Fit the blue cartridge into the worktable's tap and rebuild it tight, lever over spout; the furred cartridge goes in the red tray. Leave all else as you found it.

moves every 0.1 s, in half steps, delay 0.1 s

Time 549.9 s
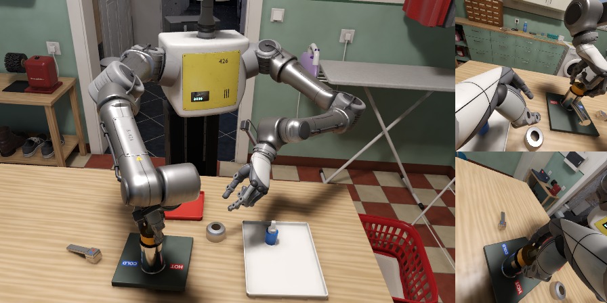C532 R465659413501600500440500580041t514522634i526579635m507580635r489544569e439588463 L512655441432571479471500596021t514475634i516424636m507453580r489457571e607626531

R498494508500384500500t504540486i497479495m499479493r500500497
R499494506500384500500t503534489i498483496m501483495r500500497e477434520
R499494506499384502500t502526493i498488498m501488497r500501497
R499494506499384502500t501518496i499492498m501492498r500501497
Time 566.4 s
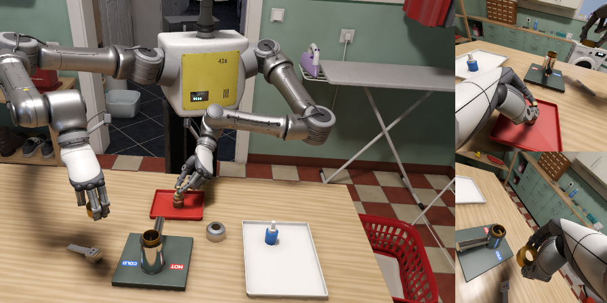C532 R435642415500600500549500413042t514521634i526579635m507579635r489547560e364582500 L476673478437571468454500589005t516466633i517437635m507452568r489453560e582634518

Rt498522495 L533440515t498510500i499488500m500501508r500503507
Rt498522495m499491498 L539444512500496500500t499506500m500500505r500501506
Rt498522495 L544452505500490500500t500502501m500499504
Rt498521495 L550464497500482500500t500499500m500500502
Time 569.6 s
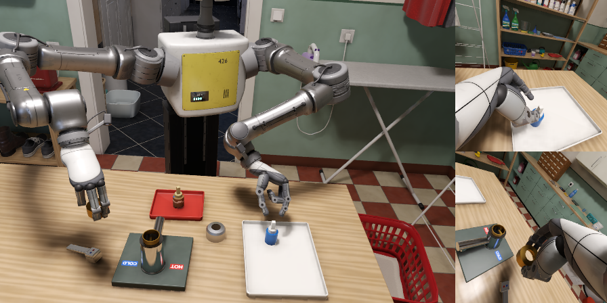C532 R435642415500600500549500413042t514521634i526579636m507579636r489547560e364582500 L544670449501571429400500499014t515470634i517428635m507453580r489456571e586596515

Rt497516497 L501518483t501497500i500504500
Rt497517497m500493498 L501518485t501497500i500505500
Rt497517497 L501514489i500505500
Rt497517497 L503508495t500497500i500505500
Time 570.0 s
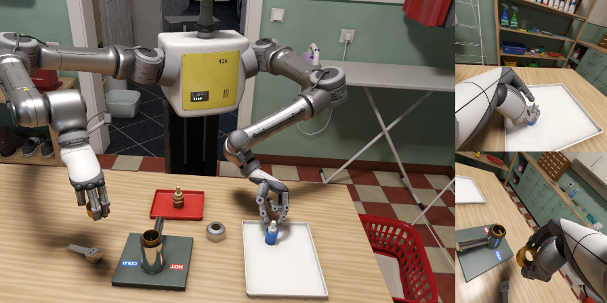C532 R435642415500600500549500413042t514520634i526579636m507579636r489547560e364582500 L544674445501571429400500499008t516467634i517433636m507453580r489456571e584600514

Rt497517496 Lt500497500i500505500
Rt497517496 Lt500497500i500505500
Rt497517497 Lt501497500i501505500
Rt497520496i499491498m500491498 Lt501497501i501506500
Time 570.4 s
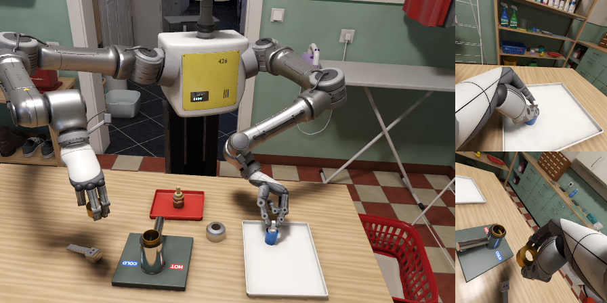C532 R435642415500600500549500413042t514520634i526579636m507579636r489547560e364582500 L544675444500571429400500499002t516464634i517439636m507453580r489456571e584601514

Rt497521495i498490498 Lt500498500i501504499
Rt497521495m500491497 Lt501490496i502512495m500500498r500500498
Rt497520496 L501486503500502500500t502481493i503519491m500500496r500500497
Rt497520496i499490498 L501462503500504500500t503476491i504520490r500500497
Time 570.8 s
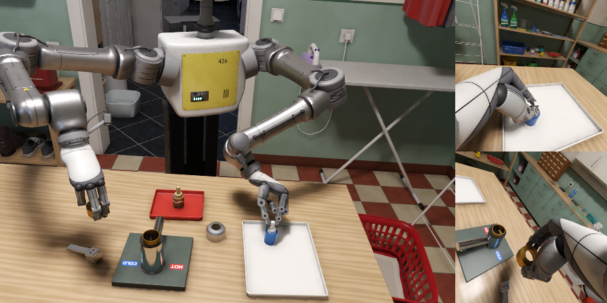C532 R435642415500600500549500413042t514521634i526579635m507579636r489547560e364582500 L544675444500571429400500499000t516464634i518443636m507453579r489456570e584601514

Rt497520496 L503434504500512500500t503476491i504521490m500500497r500500497
Rt497521496 L504414502500526500500t502477491m500500497r500500497
Rt497520496 L500406500500540500500t502477491m500500497r500500497
Rt497520496 L489406495500546500500t502477491i504522490m500500497r500499497
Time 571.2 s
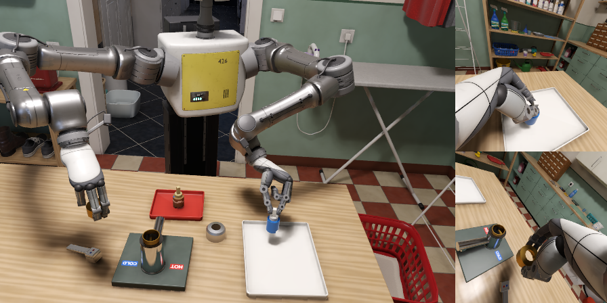C532 R435642415500600500549500413042t514520634i526579635m507579635r489547560e364582500 L544661444491571430401500512000t516462634i518442635m507453574r489456566e589592517

Rt497519496m500492498 L467418487500550500500t502478492m500500497r500499497
Rt497519496i499491498 L436436472499554502500t503478492m500500497r500499497
Rt497518496 L413456464499554502500t502478492m500500497
Rt497518497 L402466459499552502500t502478491m500500497r500499498
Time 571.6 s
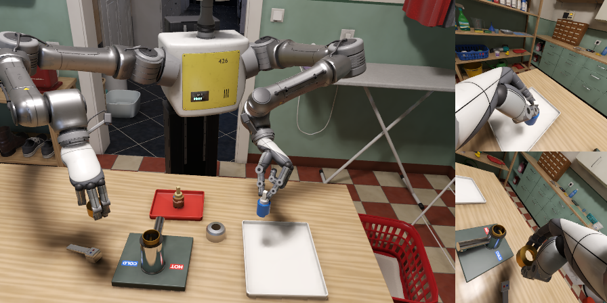C532 R435642415500600500549500413042t514520634i527579635m508579636r489547560e364582500 L533646440467571438412500547000t516462634i518442635m507452571r489455562e596580524

Rt497518497m499492498 L400474460500552500500t502478491m500499498
Rt497518496 L400474460499552502500t502478491r500499499
Rt497518496i498492499 L401474458499552502500t502478492m500499499
Rt497517496m500493498 L399474457499552502500t502478492
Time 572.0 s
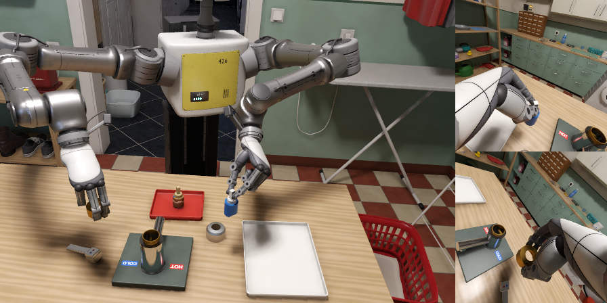C532 R435642415500600500549500413042t514520634i527579635m507579636r489547560e364582500 L512640432447571454434500575000t517462634i518442635m507451568r489454560e591579521

Rt497517497 L399476457499552502500t502478492e446512470
Rt497517497m500492498 L396476458499552502500t502478492
Rt497518497 L397474456499550502500t502477492
Rt497517497 L395474455498550504500t502477491
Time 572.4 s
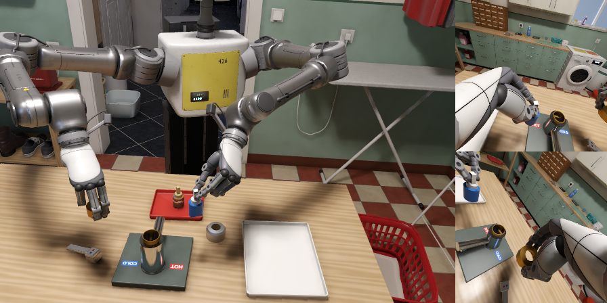C532 R435642415500600500549500413042t514520634i526579636m507579636r489547560e364582500 L490636423435572477466499594000t516462634i518442635m507451568r489454560e581580515

Rt497516497 L401478456498548504500t502478491
Rt496515497i499492499m500493498 L413488459498546504500t502478491
Rt496514497i499493499m500494498 L432506470498538504500t502478492
Rt496513497 L458532487t502478492
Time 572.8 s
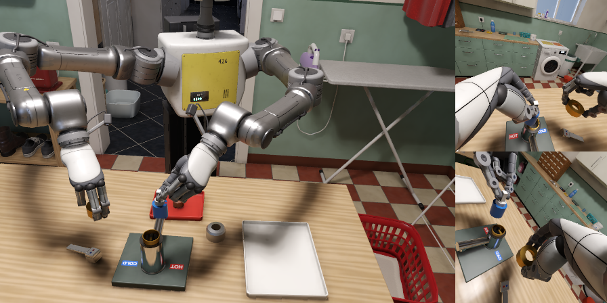C532 R435642415500600500549500413043t514520634i526579636m507579636r489547560e364582500 L470632415430572500499499600000t517462634i518442635m507451568r489454560e565598508

Rt496513498 L480548500498506504500t502478492
Rt496514497 L496550505t502478491
Rt497518496i499491498m500492498 L500542504t502478491
Rt497518496 Lt502478491
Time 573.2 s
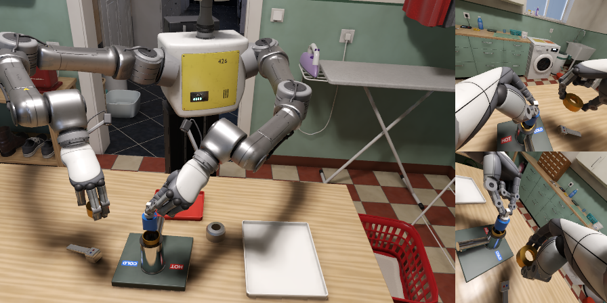C532 R435642415500600500549500413043t514520634i526579636m507579635r489547560e364582500 L466641414430571504505500600000t517462634i518442635m507451568r489454560e557609506

Rt497519496 Lt502478492
Rt497519496i499491498 L500498504t502478492
Rt497519496i499490498m499491498 Lt502478492
Rt497519496 Lt502478492
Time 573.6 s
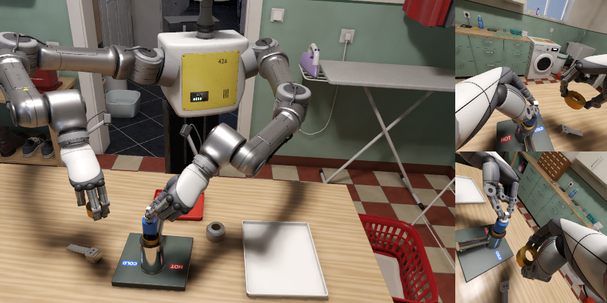C532 R435642415500600500549500413042t514521634i526579636m507579636r489547560e364582500 L466643413429571503505500600000t516462634i518442635m507451568r489454560e557611506

Rt497519496 L502496505500498500500t502478491
Rt497519496 L503498504502492501500t503477491
Rt497518496i499491498 L504498502502488501500t502478491
Rt497518497m500492498 L503500504502488501500t502478492
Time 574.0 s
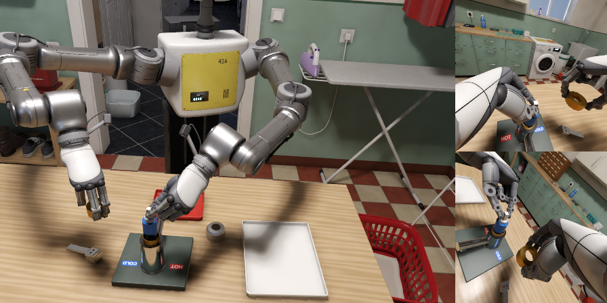C532 R435642415500600500549500413042t514520634i527579636m507579636r489547560e364582500 L466643413429571502503499600000t517462634i518442635m507451568r489454560e557610506

Rt497517497 L503502504t502478492
Rt497517497 L502506505t502478492
Rt497517497i498492499m500493498 L503510504t502478492
Rt496516497i498493499 L502510505t503478491
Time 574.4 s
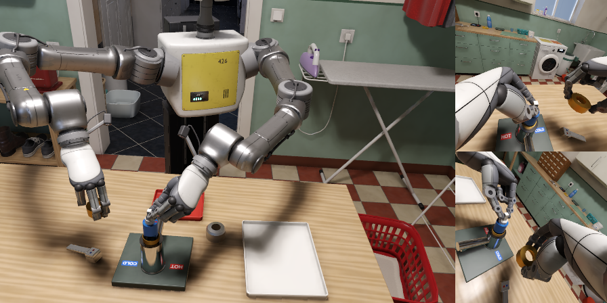C532 R435642415500600500549500413042t514520634i527578635m507578636r489547560e364582500 L467644413429570499497499600000t516462634i518442635m507451568r489454560e558609506

Rt496516497 L502510505t503477491
Rt496515497m500494498 L500510504t503478491
Rt496515497 L500512504t502478492
Rt496515497 L500512504t502478492
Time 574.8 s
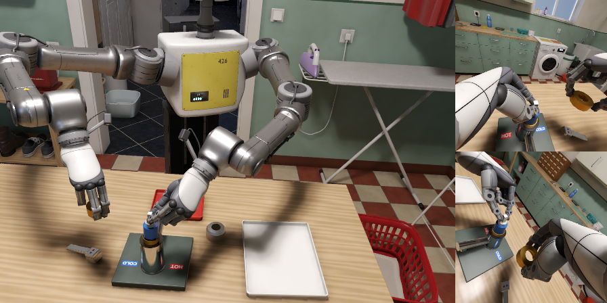C532 R435642415500600500549500413043t514520634i526579636m507579636r489547560e364582500 L467646413429570499497499600000t517462634i518442635m507451568r489454560e558610506

Rt496516497m500493498 L503514504t502478492
Rt496517497i499492499 L501516503t502478492
Rt496518496 L500516504t503478492
Rt496517496 L500514504t502478492
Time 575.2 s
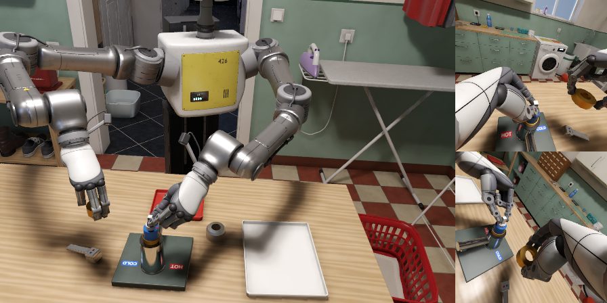C532 R435642415500600500549500413042t514520634i526579636m507579636r489547560e364582500 L467649413429570499497499600000t517462634i518442635m507451568r489454560e558612507

Rt496516497 L502514505t503478491
Rt496515497 L502516505t503478492
Rt496515497 L503516504t503478492
Rt496515497 L501516503t503478492
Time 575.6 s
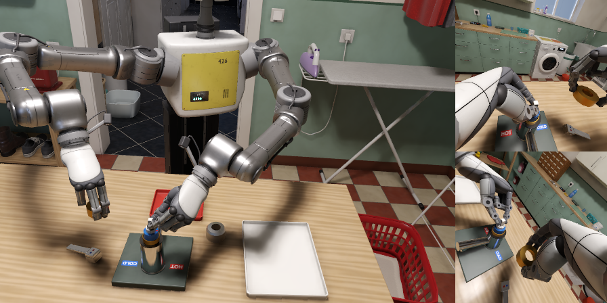C532 R435642415500600500549500413042t514520634i526579636m507579636r489547560e364582500 L467651413429570499497499600000t517462634i518442635m507451568r489454560e557613507

Rt496515497 L500514504t503478492
Rt496515497 L499514506t503478492
Rt496515497 L500512504t503478492
Rt496515497 Lt503478492
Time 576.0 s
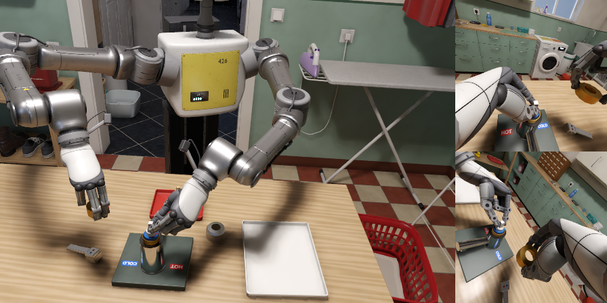C532 R435642415500600500549500413042t514520634i526579636m507579636r489547560e364582500 L467654413429570499497499600000t517462634i518442635m507451568r489454560e557615507

Rt496514497 Lt503478492
Rt496514497 L500508504t503478492
Rt496515497 Lt503478492
Rt496515497i499493498m500494498 L500506504t501486496i502513495
Rt496516497 L500500504t500498499i500502499
Rt496517497i499492498m500493498 L500496504t500501500i500499500
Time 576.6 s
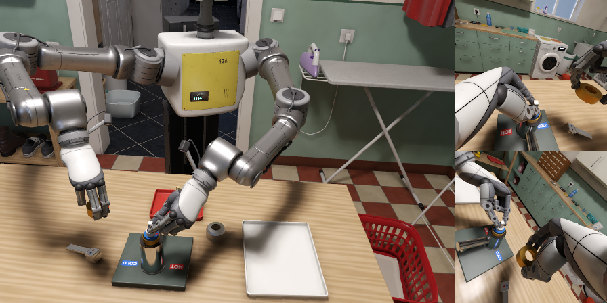C532 R435642415500600500549500413043t514520634i526579636m507579636r489547560e364582500 L467654413429570499497499600000t516462634i518442635m507451568r489454560e557615507

Rt496521496i499490499m500491498
Rt497525494i499488498m499489497 Lt500501500
Rt497524494 Li500499500
Rt496521495i499489497m500490497 L509490504t499504500i499496500
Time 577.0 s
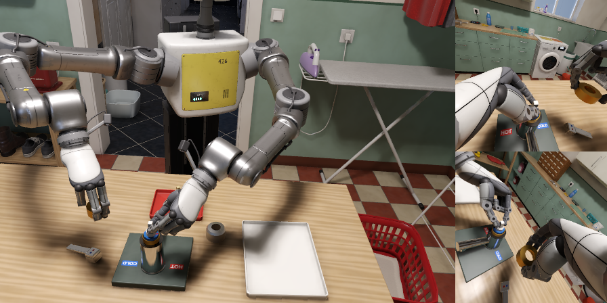C532 R435642415500600500549500413042t514521634i526579636m507579636r489547560e364582500 L467654413429570499497498600003t516464634i518440636m507451568r489454560e557615507

Rt496517496i499491498m500492498 L522476504t499508500i499489499m500499503r500502504
R512496503t496516497i498492498 L537464506t499510500i499486499m500502507r500501506
R537494502t496516497 L550462512t498510500i499486500m500504507r500501506
R566492500t496518497i498491499 L558470523500498500500t498510500i499489500m500502507r500501506
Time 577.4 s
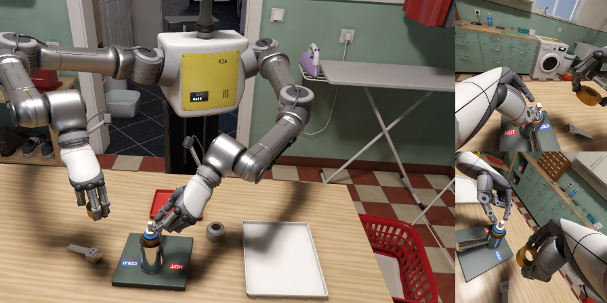C532 R435642415500600500549500413042t514521634i527579636m507579636r489547560e364582500 L470650413429570499497499600015t515471634i517431635m507451571r489455564e561613507

R591492499t496520495i499490498m500491497 L566486538500490500500t499510500i500490500m500499504r500501505
R603492497t496521495 L573500552500486500500t499506500i500494500m500499504
R602492499t496519496 L579510562500484500500t500502500
R584500500t496519496i499491498m500492498 L579516566500484500500m500500502
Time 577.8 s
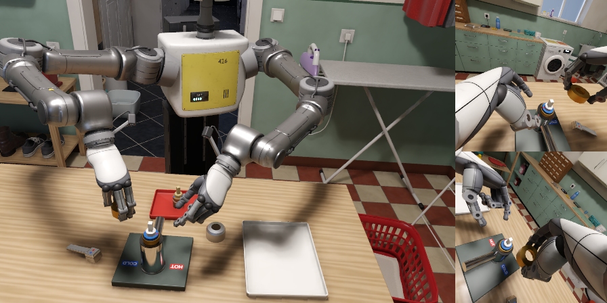C532 R452641414500600501549501413042t514521634i526579636m507579635r489547560e372583491 L483647419429570494491499600032t513483634i516417635m507453578r489456570e577604511

R555520500t496519496 L578518570501484498500t500499500
R528540502t496519496e524512478 L576518569501484498500
R510550502t496519496e513514486 L572518567501484498500r500500501
R503550504t496519496 L567520560501486498500
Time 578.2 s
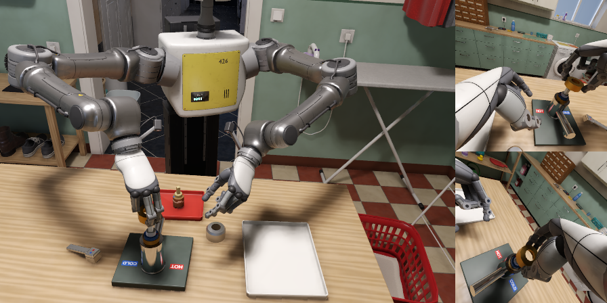C532 R464645414500600501549501413042t514521634i527579635m507579636r489547560e380585484 L500650432430570485479500598032t513482634i516417635m507453580r489456571e593593519

R501548503t496519496 L555516548501488498500
R501538503t496519496 L537510533501492498500
R501520503t496519496 L516504518
Rt496519496
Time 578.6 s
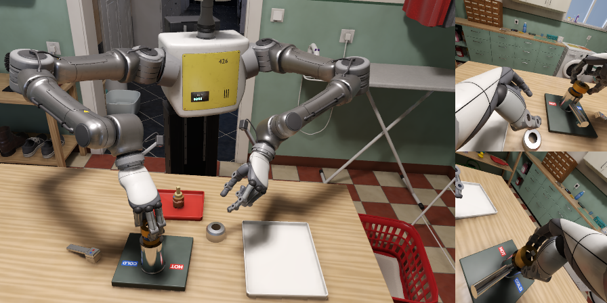C532 R465655414500600501549500413042t514521634i527579635m507579636r489547560e380588482 L511654441432570479470500595032t513482634i516417635m507453580r489456572e605594527

Rt496519496
Rt496519496 L501498503
Rt496519496
Rt496519496
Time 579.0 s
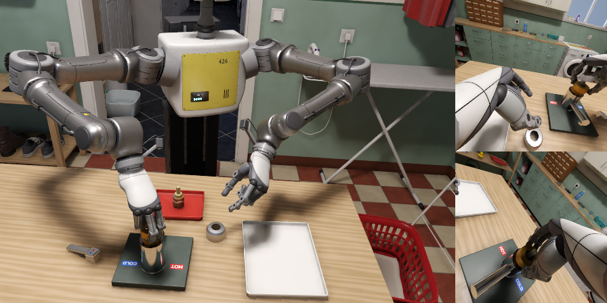C532 R465656414500600500549500413042t514521634i527579635m507579636r489547560e380589482 L512654442433571479470500595032t513482634i516417635m507453580r489456572e605594527

R501496503t496519496 L501500503
R502496501t496519496 L501500503
Rt496519496
Rt496519496
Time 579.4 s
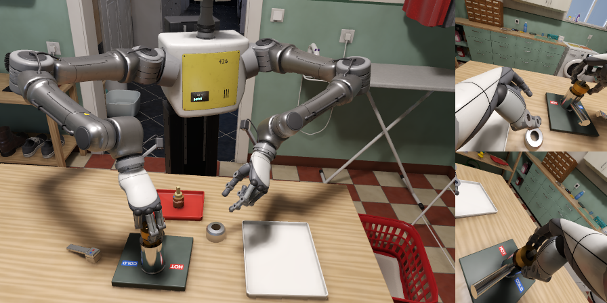C532 R465656414500600500549500413042t514521634i527579635m507579636r489547560e380589482 L512654442433571479470500595032t513482634i516417635m507453580r489456572e605594527

Rt496519496
Rt496519496
R499498502497500501500t497519496
R500500500496500505500t497519496
R502504501t497519496
R504508502t497519496
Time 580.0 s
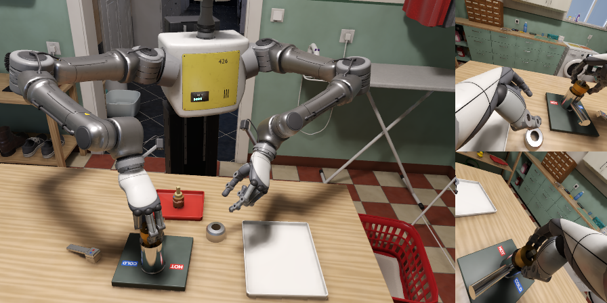C532 R465656413499600499549500413042t514521634i527579635m507579636r489547560e381588482 L512654442433571479470500595032t513482634i516417635m507453580r489456572e605594527

R501510503t497519496
R501510503t497519496
R501506503501504498500t497519496
R499500502502510496500t497519496m499491497
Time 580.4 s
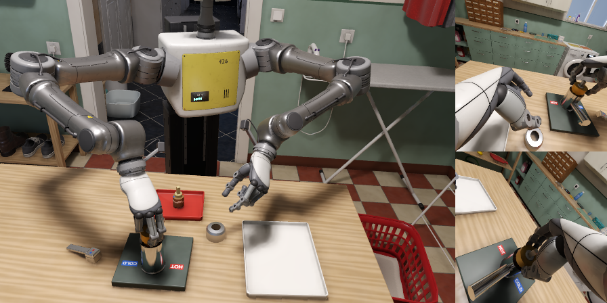C532 R465658413498600499549500413042t514521634i527579635m507579636r489547560e381589481 L512654441433571479470500595032t513482634i516417635m507453580r489456572e605594527

R499498502502522496500t497520496i498490498
R501498503501534498500t497520496
R501498503500538500500t497521495m500491497
R501498503499536502500t497522495i498489498m500490497
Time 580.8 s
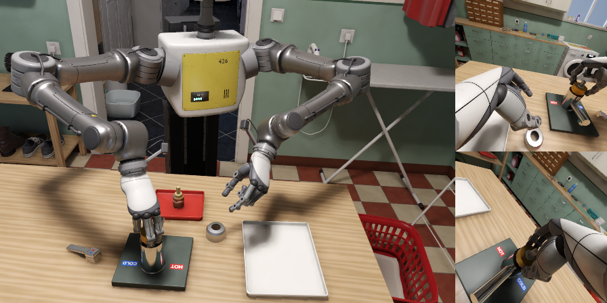C532 R465658413500600500536500407042t514521634i526579635m507578635r489547560e382589481 L512654442433571479470500595032t513482634i516417635m507453580r489456572e605594527

R503500504501558503500t497522495
R503500504502590501500t497523495
R503498504499610502500t497522495e589494451
R504498502499616502500t497522495
